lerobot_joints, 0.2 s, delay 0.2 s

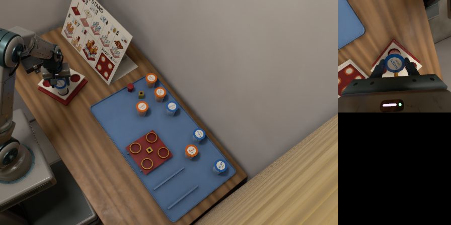R joints -30 25 14 125 -12 31 -21, 360 266 115, 0 0 -100, -96 28 0, 56. Torso joints 542. Base. Camera 262 -564 1330, 33 34 -88, 84 -52 12
{"j1.pos": -29.6, "j2.pos": 25.2, "j3.pos": 13.9, "j4.pos": 125.1, "j5.pos": -11.6, "j6.pos": 31.1, "j7.pos": -21.5, "grip.pos": 51, "t1.pos": 541.9, "forward.pos": 0.0, "left.pos": 0.0, "turn_left.pos": 0.0}

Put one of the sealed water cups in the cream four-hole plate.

{"j1.pos": -31.2, "j2.pos": 29.5, "j3.pos": 12.0, "j4.pos": 125.6, "j5.pos": -13.7, "j6.pos": 26.2, "j7.pos": -19.7, "grip.pos": 42, "t1.pos": 542.0, "forward.pos": 0.0, "left.pos": 0.0, "turn_left.pos": 0.0}
